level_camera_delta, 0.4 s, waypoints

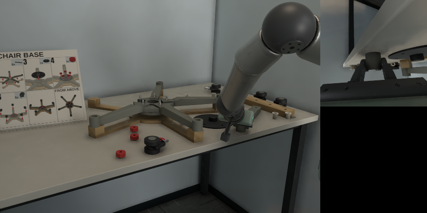R 299 402 1062, 40 57 72, -87 -1 48, 36. Camera 427, 0 30 95, 100 -1 0

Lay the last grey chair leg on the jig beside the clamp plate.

R500501500499500499520
